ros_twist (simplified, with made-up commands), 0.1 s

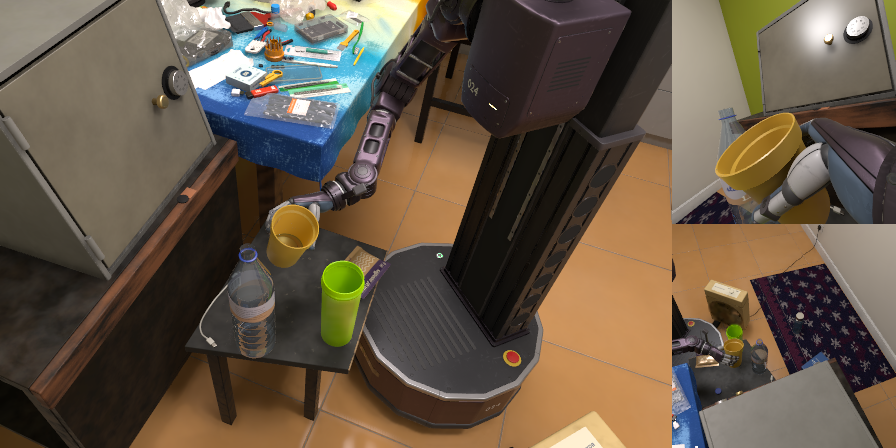R 454 -63 227, 63 62 -46, 77 -57 29, 79, tips 13 -9 104, 17 84 105, 3 80 106, -11 80 102, -23 90 84. Camera 698 609 1041, -31 -60 -73, -92 39 6

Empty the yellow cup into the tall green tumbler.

twist: {linear: {x: -0.008, y: 0.060, z: 0.042}, angular: {x: -0.44, y: -0.26, z: 0.35}}
gripper: {position: 0.064}
thumb: {thumb_x: 0.000, thumb_y: 0.000, thumb_z: 0.000}
index: {index_x: 0.000, index_y: 0.000, index_z: 0.000}
middle: {middle_x: 0.000, middle_y: 0.000, middle_z: 0.000}
ring: {ring_x: 0.000, ring_y: 0.000, ring_z: 0.000}
little: {little_x: 0.000, little_y: 0.000, little_z: 0.000}
